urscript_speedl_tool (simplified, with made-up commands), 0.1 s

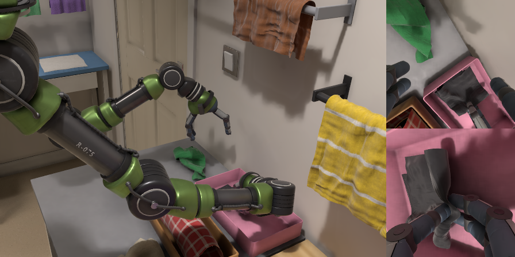R 159 762 945, -17 85 50, 43 53 -74, 0, tips 0 -7 145, 12 6 146, -12 5 147. L 67 608 1105, 24 96 14, 96 -22 -16, 99, tips 0 59 145, 12 -58 147, -12 -58 147. Base. Camera 796, 1 47 88, 100 -2 0

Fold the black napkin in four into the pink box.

right: speedl(in_tool([-0.002, 0.005, -0.005, 0.09, 0.02, -0.01]), a=5)
right: rq_move(255)
right: set_thumb([0.000, -0.180, 0.080])
right: set_index([0.000, 0.160, 0.060])
right: set_middle([0.000, 0.160, 0.060])
left: speedl(in_tool([0.000, 0.000, 0.000, 0.00, 0.00, 0.00]), a=5)
left: rq_move(54)
left: set_thumb([0.000, 0.000, 0.000])
left: set_index([0.000, 0.000, 0.000])
left: set_middle([0.000, 0.000, 0.000])
set_base([0.000, 0.000, 0.00])
